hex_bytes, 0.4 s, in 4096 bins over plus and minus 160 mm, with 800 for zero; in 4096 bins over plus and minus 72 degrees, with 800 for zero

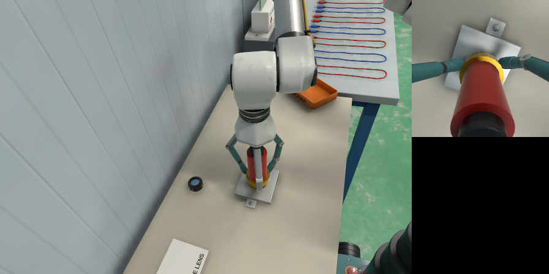R 40 574 416, 0 100 0, 85 0 -53, 50, tips 0 -30 198, 28 17 199, -27 17 199. Camera 614, -11 71 70, 99 15 0

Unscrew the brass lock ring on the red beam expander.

80C80982A800800800B418006118B1A7898392E57E96B92E
